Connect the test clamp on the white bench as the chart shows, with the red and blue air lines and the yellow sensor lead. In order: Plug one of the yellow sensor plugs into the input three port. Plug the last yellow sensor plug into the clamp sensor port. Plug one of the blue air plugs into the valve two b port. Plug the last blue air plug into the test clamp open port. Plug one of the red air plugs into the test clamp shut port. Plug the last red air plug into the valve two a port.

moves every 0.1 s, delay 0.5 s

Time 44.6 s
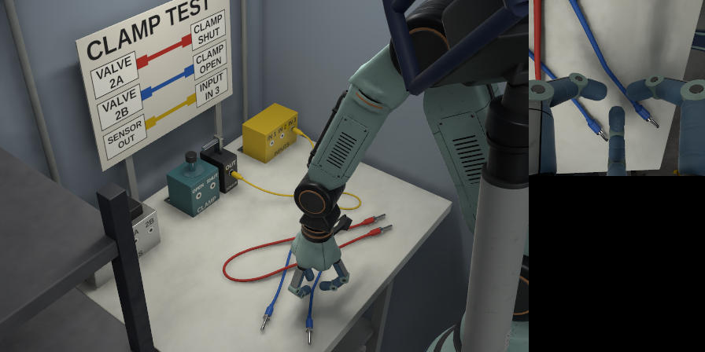C538 R525733451500600500534500406022t500480631i516509631m483510631e558591436

hold
R497502494t500496500i504502500m496502500
R493506487500499500500
R491510483
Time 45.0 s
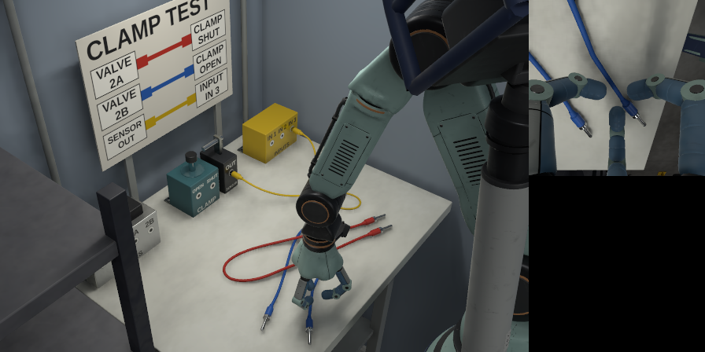C538 R525733448500600500539500408025t500479632i517510632m482511632e557591435

R491514482501499501500
R493516487
R497515493
R499511498
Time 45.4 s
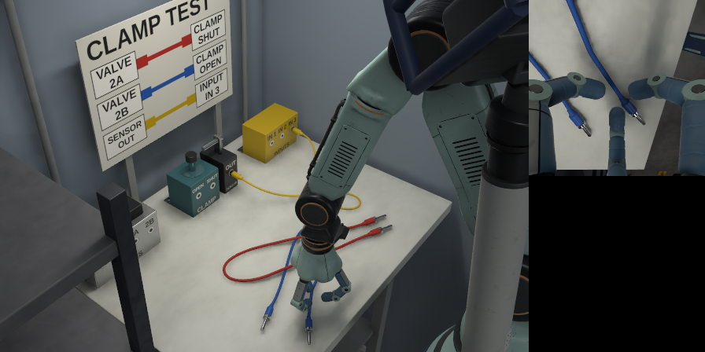C538 R524734445500600500539500408031t500476632i520512632m479512632e555592434

R500507500
hold
Rt500499501i501500501m500500501
hold
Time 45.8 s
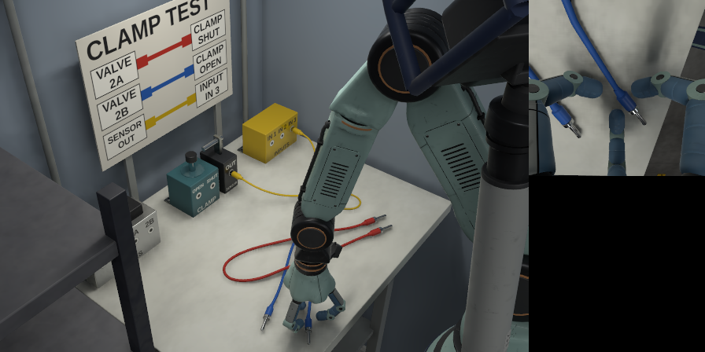C538 R521741440500600501540501408034t500475632i521512632m478513632e548596434

Ri501500502m500500502
hold
Rt500504501i497499501m503498501
R500503501i496498501m504498501
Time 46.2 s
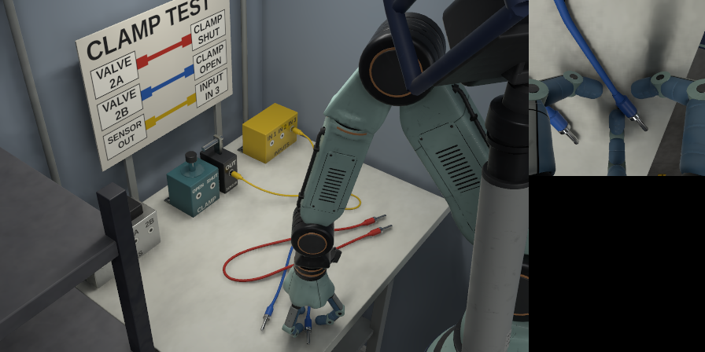C538 R521742439499600500540501408033t500476632i521512632m478513631e547597434

R499503502t500504501
R499503502t500503501i497498501m504498501
R498503502500501500500i497498501m503498501
Rt500502501i497498501m503498501
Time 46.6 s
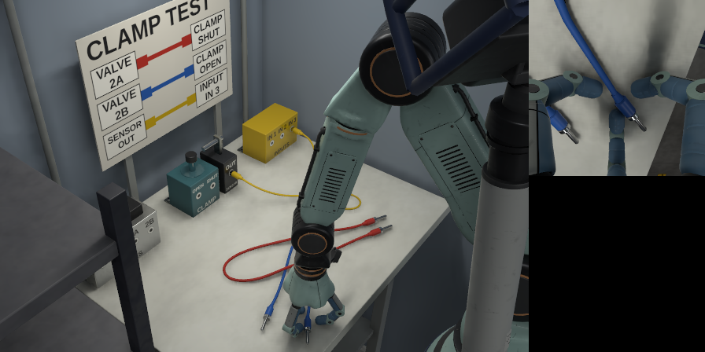C538 R521742439499600500540501408032t500476632i521512632m479512632e547597434

Rt500503501i497498501m503498501
Rt500503501i501500501m499500501
Rt500504501
Rt500504500
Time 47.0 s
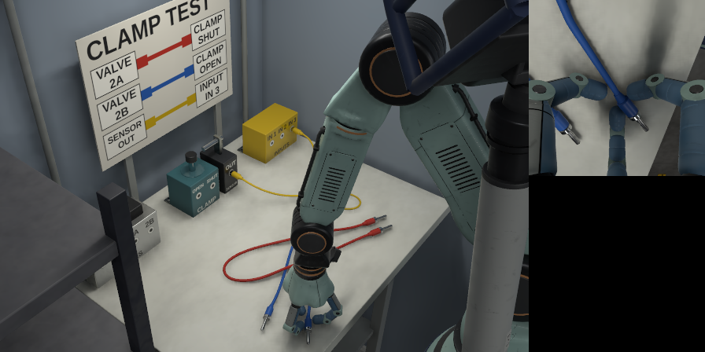C538 R520742440499600500539501408020t500482632i516509632m485509632e547597434

hold
Rt500503501
Rt500503501
Rt500503501
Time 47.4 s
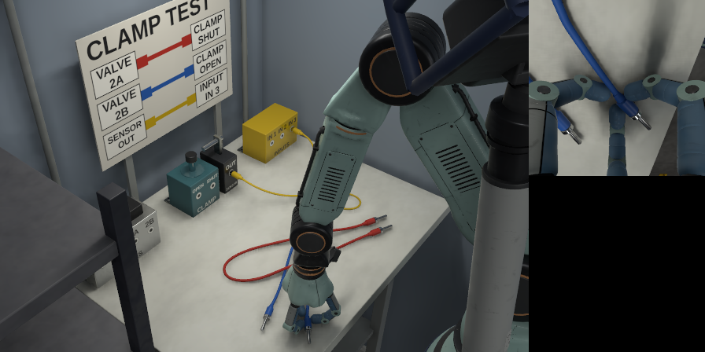C538 R520742440499600501539501408017t500485632i515509632m485509632e547597434

Rt500503501
Rt500503501
Rt500503501
Rt500504501
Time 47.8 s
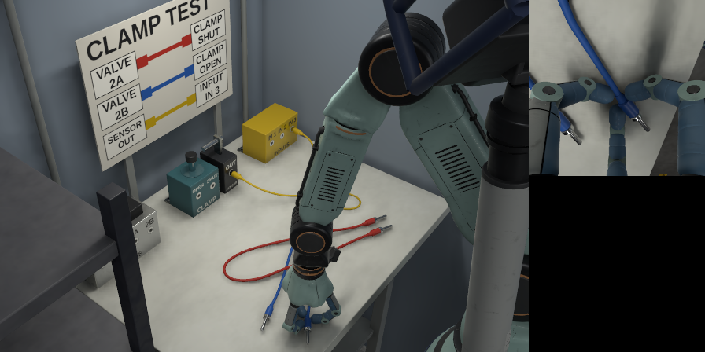C538 R520742440499600500539501408015t500489632i515509632m485509632e547597434

Rt500505497i492495496m508495496
Rt500511491i483490488m517490488
R500502500t500516485i476485479m523486479
R500498500t500515487m519490483
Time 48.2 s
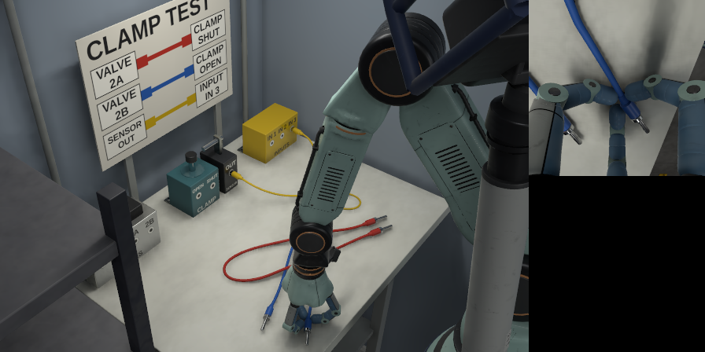C538 R520742440499600500539501408012t500493632i515509632m485509632e547597434

R500492500t500513490i480487484m516491486
R500486500t500510493i484489488m512493490
R500482500i484489489m512493491
R500480500m512493490
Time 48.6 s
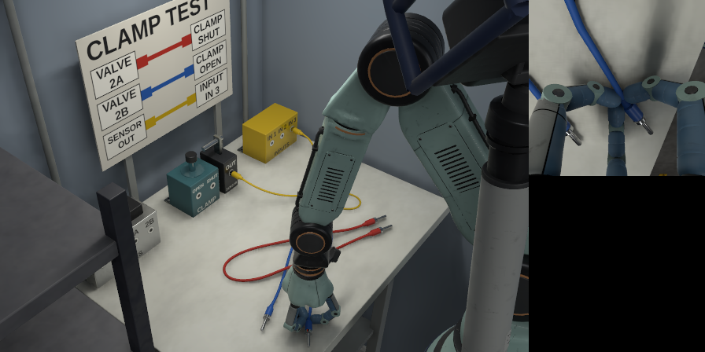C538 R520743440499600500539501408002t500497629i512508630m492505628e547597435

R500481500i484489488
R500487500t500511492
hold
Rm513493489
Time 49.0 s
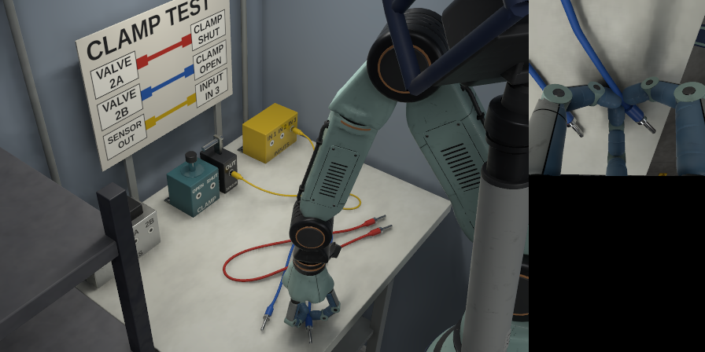C538 R520737440499600501539501408002t500497630i512508630m492504629e552593433

Ri483489487
R499499501
R496493503500505500500
R490487506500511500500
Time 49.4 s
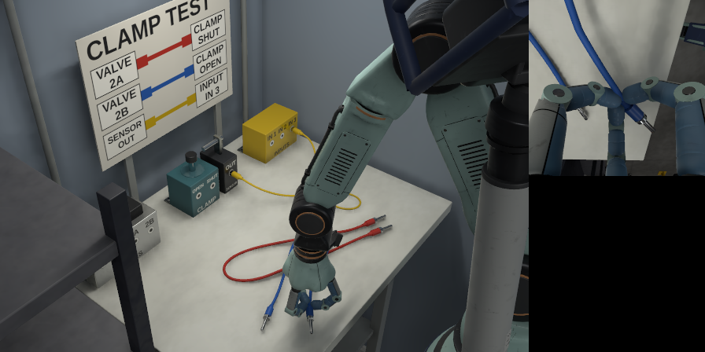C538 R520731440499600500539501408002t500497630i512508631m492504630e557590431

R483483510500518500500
R477482513500525500500
R472485516500530500500t500512491i482488486m514493488
R469490518500534500500t500514489i480487483m516491485
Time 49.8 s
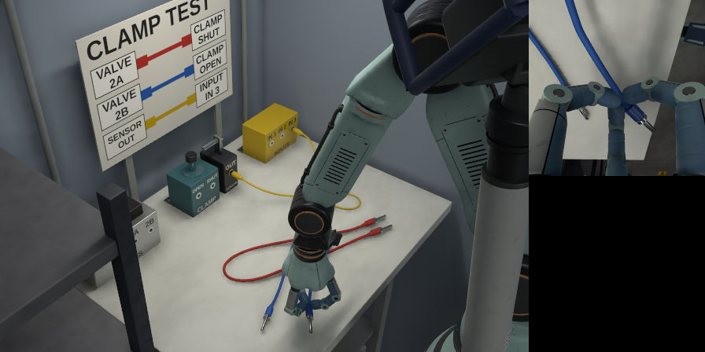C538 R519730441499600500536501407002t500497630i512509631m492504630e557590430

R468494518500535500500t500515488i478486481m518490483
R468496518500534501500t500516487i477485480m519489482
R468498518500535501500
R468499518500535501500i477485479m519489481
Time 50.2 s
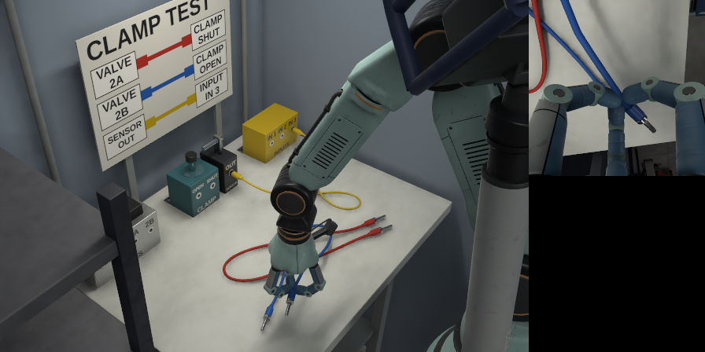C538 R510723446499600500501500400002t500497630i512509631m492504630e558589431

R468500518501535501500
R468500519501535501500t500516486
R468501519500535501500
R468502518500535501500
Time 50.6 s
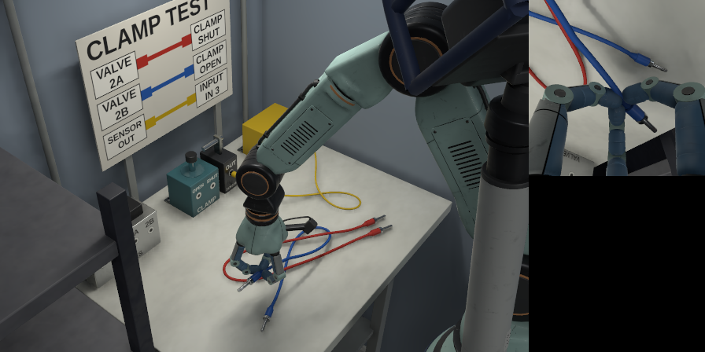C538 R493721455499600500444499417001t500498630i512508631m492504630e551594434

R468503518500535501500
R468504518500535502500
R468508518500534502500
R471512517500531501500
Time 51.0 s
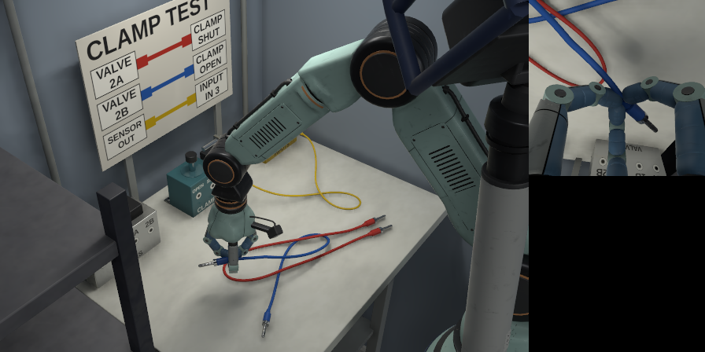C538 R481721462499600501412499452001t500498630i512508631m492505630e543601438

R474515516500524501500
R477516515501515501500
R484512511501507501500
R491507507t500515488i478486481m518489483
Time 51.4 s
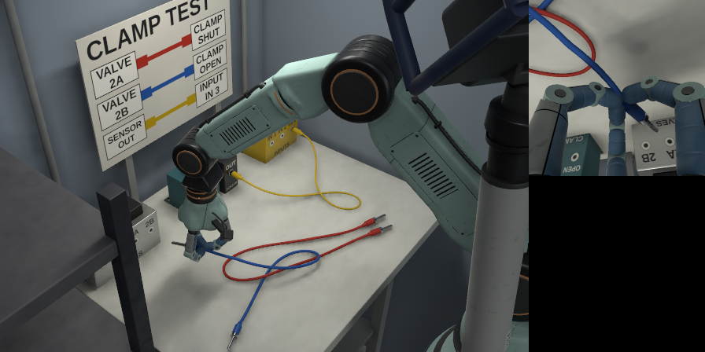C538 R466723469498600501400498504001t500498630i512508631m492505630e534611442

R496503504t500514489i479487483m516490485
Rt500511492i482489487m513492489
Rm513492488
Rt500512491i482489486
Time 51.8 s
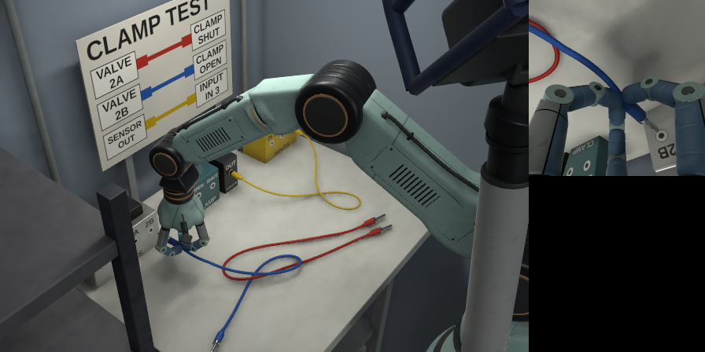C538 R456729476498600502404497529001t500498630i512508631m492505630e527622446

Rm514492488
hold
R498499500500503500500
R496498501499506500500
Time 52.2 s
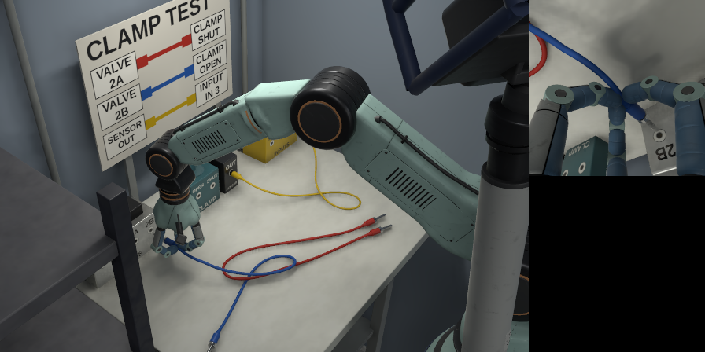C538 R455730477497600502404497529001t500498631i512508632m492505630e526623446

R496499502499504499500
R496500503
R496501504501501501500
R496502506502501503500
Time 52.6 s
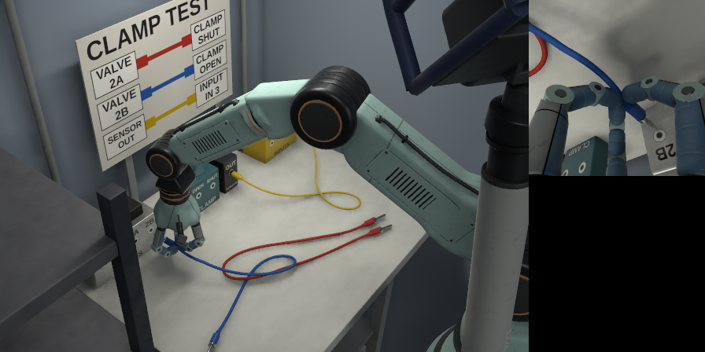C538 R455730477497600502405497531001t500498631i512508632m492505631e526623446

R494501506504500505500
R491499506506500508500
R491499506507500509500
R492500507507500508500t500514489i479487483m516491485
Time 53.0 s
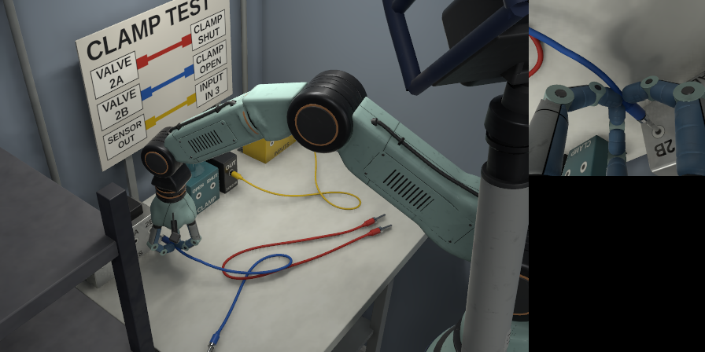C538 R453729478497600502406497535001t500498631i512508632m492505631e525625447

R490499508506500507500t500516487i477486480m518490482
R490500508505500506500t500517485i476485477m520488479
R490499509504500504500
R489499509
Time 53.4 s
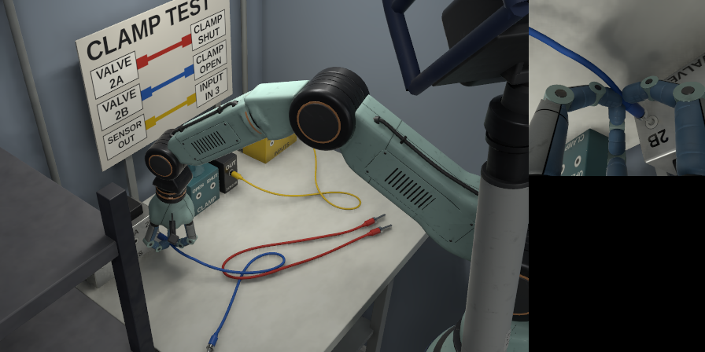C538 R450730481487599509407485534001t500497631i512508632m492504631e526623446

R490500508500500501500
R492499506
R493499506m520490480
hold
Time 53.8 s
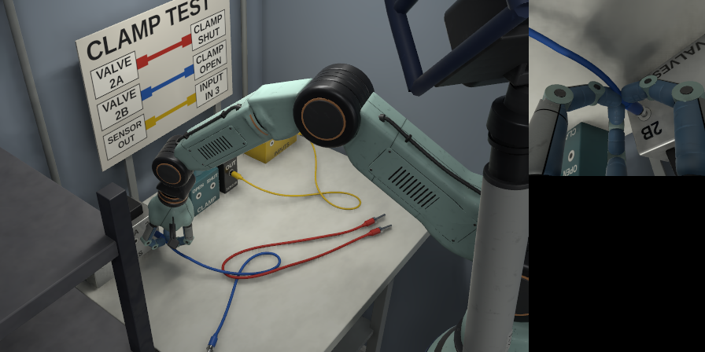C538 R447730483479596516409475532001t500497631i512507632m493504631e526622445

R496499503
R499499500
R502499498
R504499496
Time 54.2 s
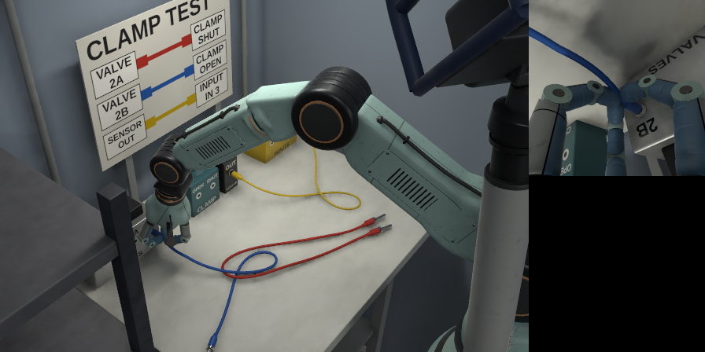C538 R445730484479596516409475532001t500496631i512506632m493503631e526623446

Rt500518485
Rt500518485i475485477m520488479
hold
R502500498
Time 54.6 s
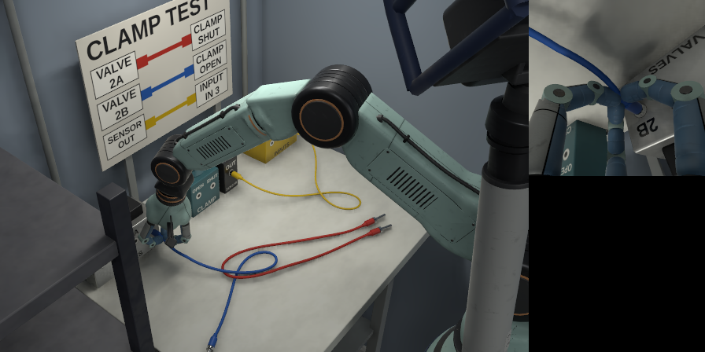C538 R446730484478596516409474532001t500497631i512507632m493504631e527622446

hold
R501500499t500512488i479487481m516490483
R499500500t500497496i492494493m503497494
Rt500484501i504501499m492504500
Rt500481503i506504501m489506502
R503500498t500481503i506506501
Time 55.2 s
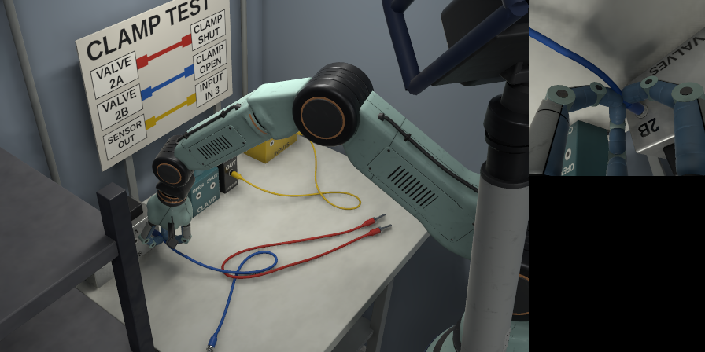C538 R446730483478596516409474532000t500498632i512508632m493505631e527621445

R503499497t500487501m494504502
R502498498t500498499i501501500
R502496498t500503499
R503492497
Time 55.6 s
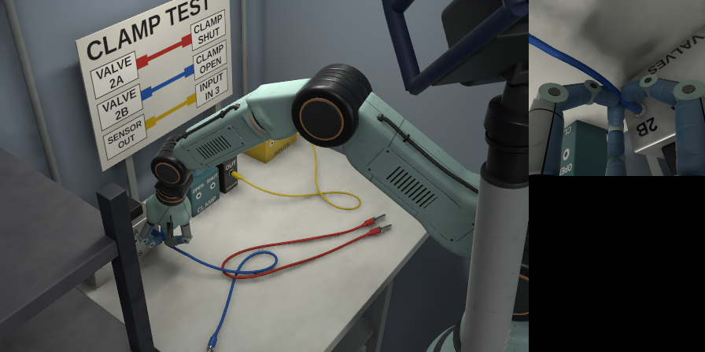C538 R446730484478596516409474533015t500486632i515508632m487507631e527622446

R504487497500499500500
R505488495501495499500t500501500
R507491491502490497500
R510493486502483495500
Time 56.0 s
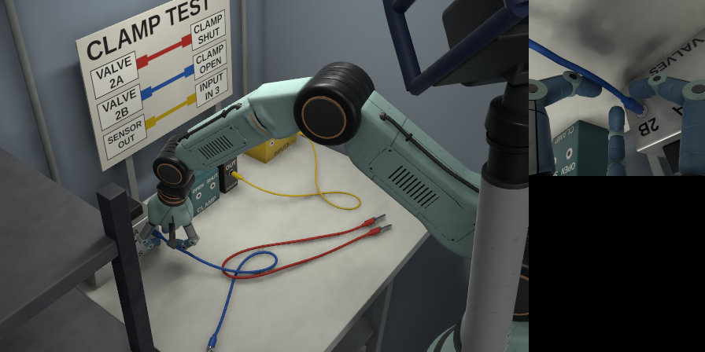C538 R447728483478596516409474532028t500477633i518511633m481511633e527620445

R512492481502476493500
R515493477503471492500
R518494475503467492500
R519496473502466492500
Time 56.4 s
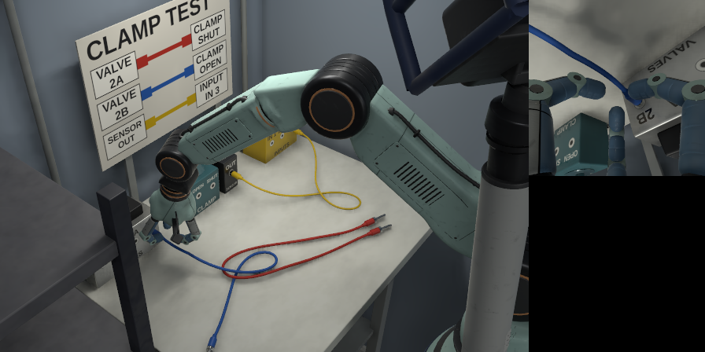C538 R449724480479596516406475525027t500479632i518511633m481511633e530616443

R518498473502466492500
R518499474502465492500
R518500474501465492500
R518501473500465493500
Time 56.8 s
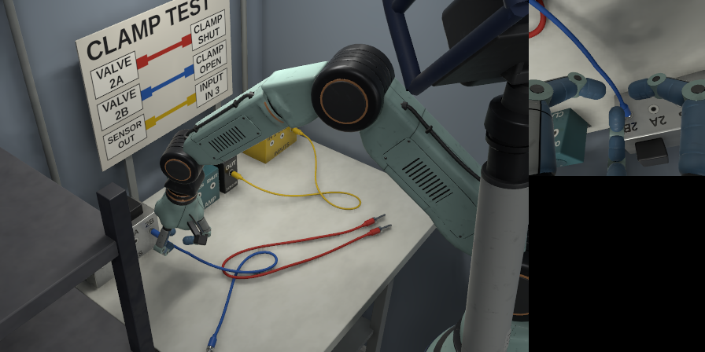C538 R456721471483598513403486482027t500479632i518511633m481511633e534610439

R518501473500464493500
R519503473500464493500
R518506474499465494500
R517510475498466495500
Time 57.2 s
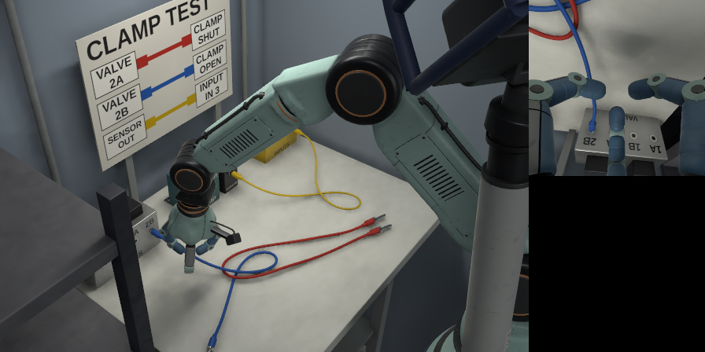C538 R465721459489599509425497434027t500479632i518511633m481511633e537604435

R517513476498468495500
R515517479498473496500
R511520483498478497500
R508518488498485498500
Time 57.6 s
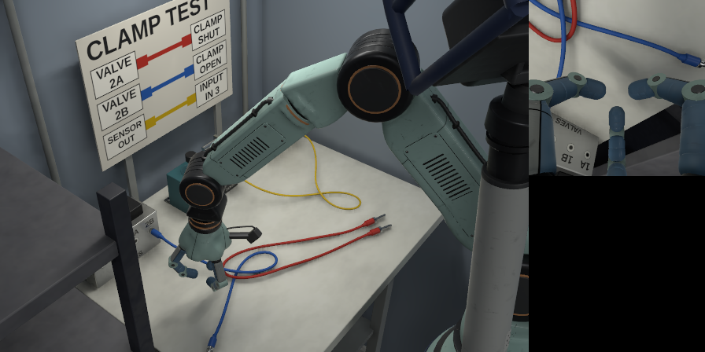C538 R473722447494600505470503405027t500479632i518511633m481511633e540601431

R505512493499491499500
R503506497500495500500
hold
hold
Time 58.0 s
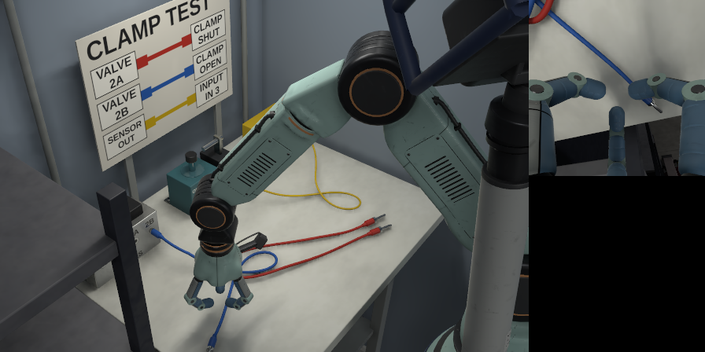C538 R480729438499600501512501401027t500479632i518511633m481511633e538602429

R495502495t500496500i504502500m497502500
R490506489499500500500
R486510485499499500500i503501500
R485513485
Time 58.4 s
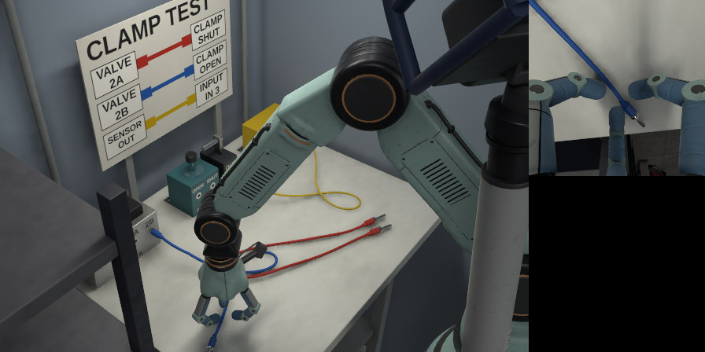C538 R482733436500600501521501402027t500479632i518511633m481511633e537603429

R490516489
R495516494500499500500
R499511498
R500506500
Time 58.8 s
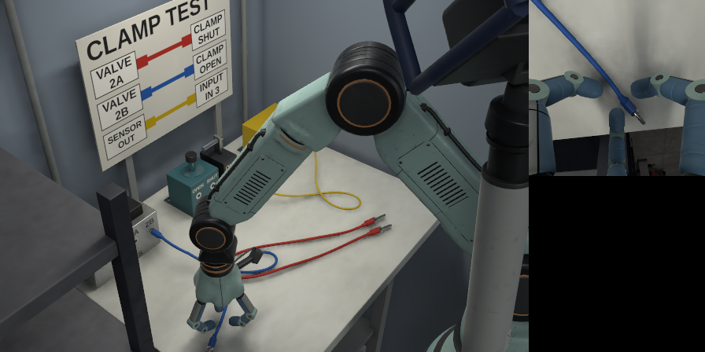C538 R478735431500600500522500402034t500475633i521513633m479512633e533606427

R500503501
hold
hold
R500502500t500506501i496498501m504498501
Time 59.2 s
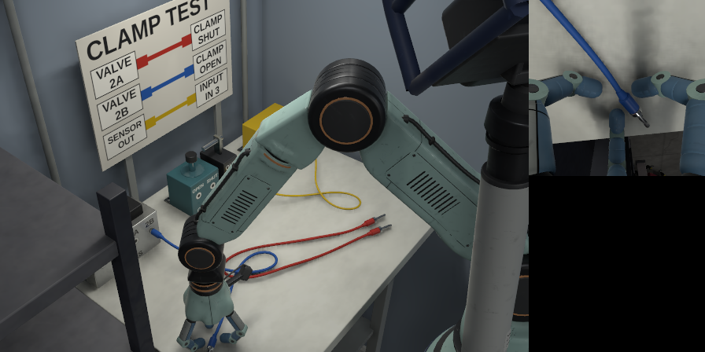C538 R475742428500600500523500403034t500475632i522512633m478513633e529610426

hold
Ri496498500m504497500
Rt500503500i496498500m504497500
Rt500503500i496498500m504497500
Ri496498500m504498500
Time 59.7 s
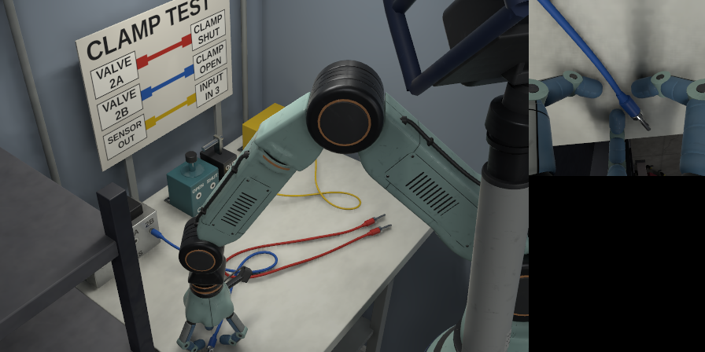C538 R475742428500600500523500403032t500476632i521512632m479512632e528611426

Rt500503501i496498501m504498501
Rt500503500i501500500m499501500
Rt500504500m499501500
Rt500504500
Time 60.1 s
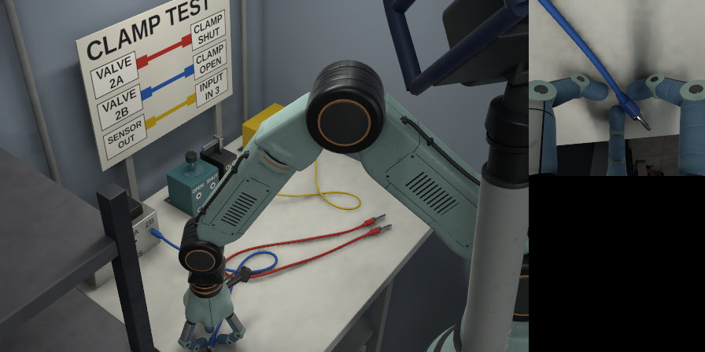C538 R475742428500600500523500403020t500483632i516509632m485509632e528611426

Rt500504501
Rt500504501
Rt500504501
Rt500504501
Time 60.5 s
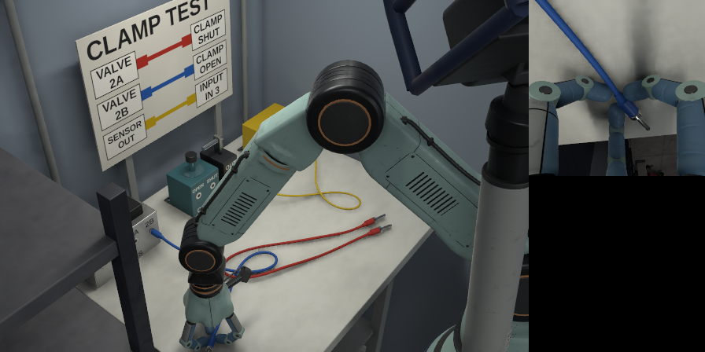C538 R475742428500600500523500403015t500487632i515508632m485508632e528611426

Rt500504501
Rt500504501
Rt500504501
R501501499t500500499
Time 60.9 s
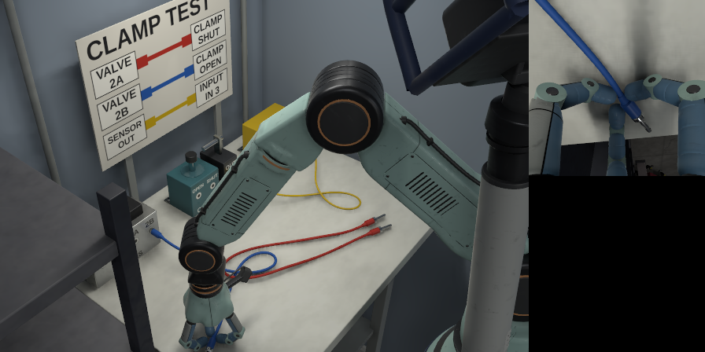C538 R475742428500600500523500403012t500492632i515509632m485509632e528611426

R501498499t500506495i490493494m510494494
R500493500t500513488i481488485m519489485
R500486500t500515487i479487483m520488483
R500481500t500512491i484489488m513493490
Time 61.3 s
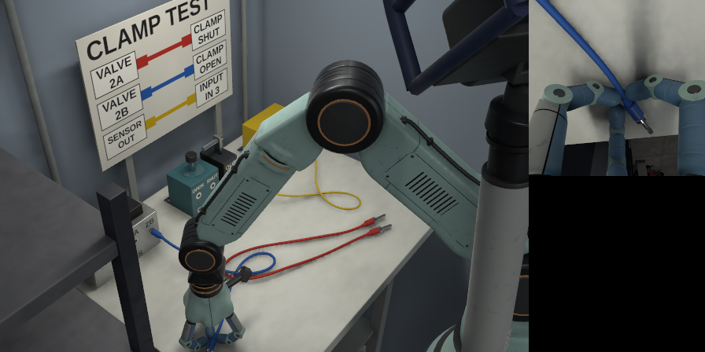C538 R475742428500600500523500403010t500497632i516510632m485509632e528611426

R500480500
R500481500
R500488500m513492490
Rt500512491
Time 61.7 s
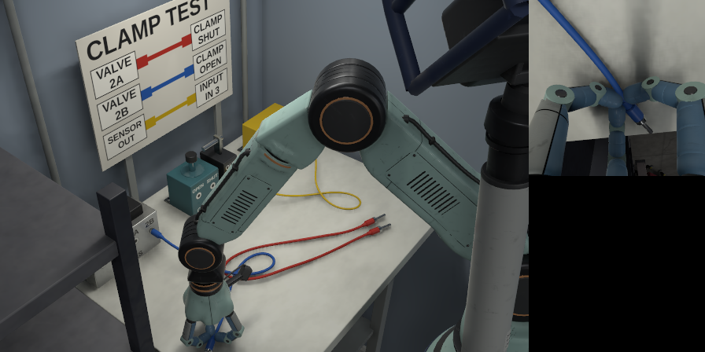C538 R475739428500600500523500403002t500498630i512509630m491505629e530609426

Rm513492489
hold
R500499501i484488487
R501493506500504500500
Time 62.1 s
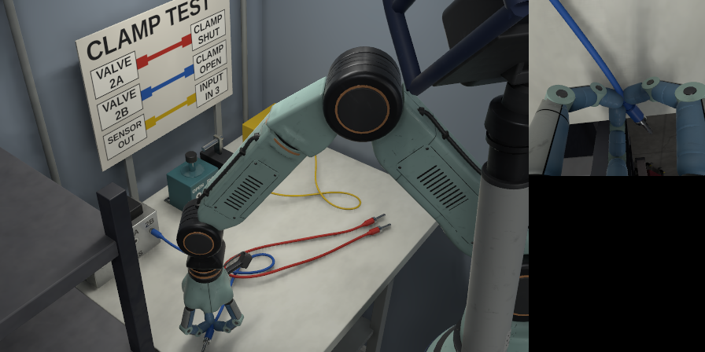C538 R475731428500600500523500403002t500499631i512509631m491506630e534605425

R502486513500510500500
R503482523500518500500
R504482532501525500500
R505486539501531500500
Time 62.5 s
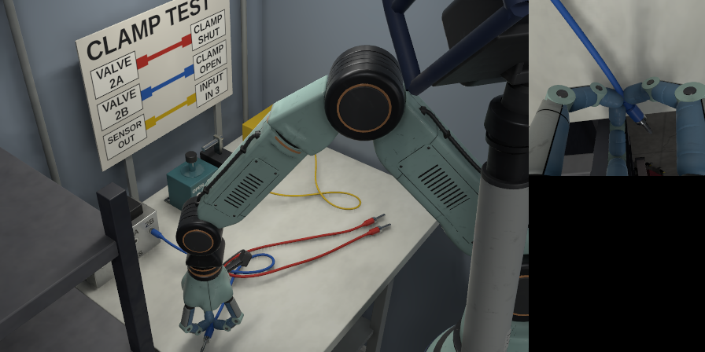C538 R475731428500600500523500403002t500499631i512509631m492506630e534604425

R506490544501535501500t500513490i482488486m514491488
R506495546501535501500t500515488i480487483m516490485
R506497546500536501500t500516486i478485480m518489482
R506499545500535501500t500517485i477485479m519488481
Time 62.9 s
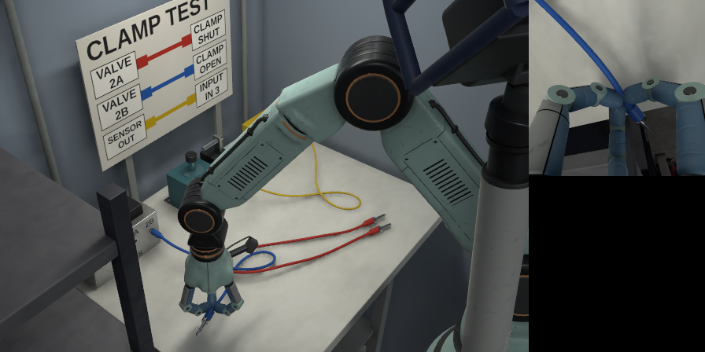C538 R476724438500600500497500400002t500499631i512509631m492506630e539601429

R506500546501536501500
R506500545501536501500
R506501546501535501500
R506502546500535501500
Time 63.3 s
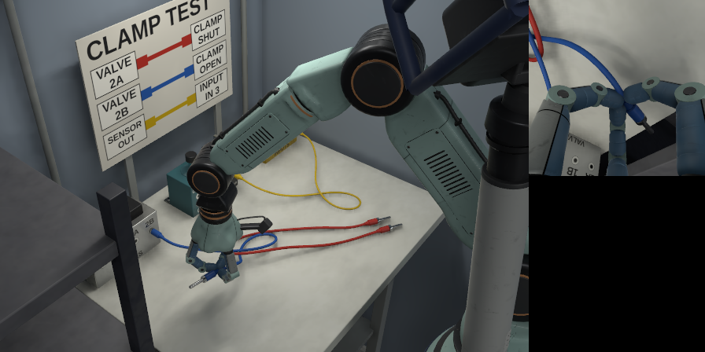C538 R478721458498600500446499416001t500500631i512509631m492506630e542601436

R506504545500536502500
R506508543500534502500
R504512541500531501500
R499516534501523501500m519487481
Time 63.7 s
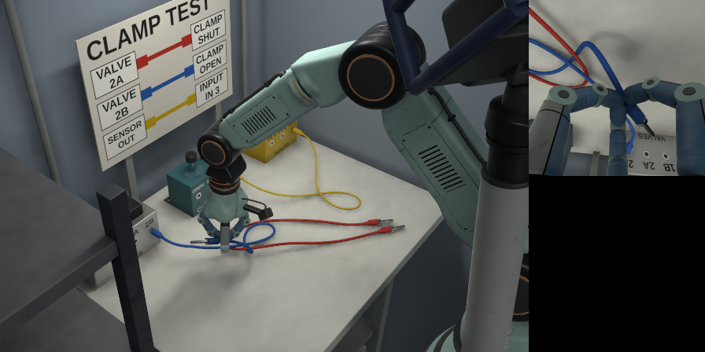C538 R480721478497600502410498457001t500500631i512509631m492506630e542605445

R493517524501513501500
R491512515501506501500i477485479
R493507508
R497503504t500515487i479486482m518488483
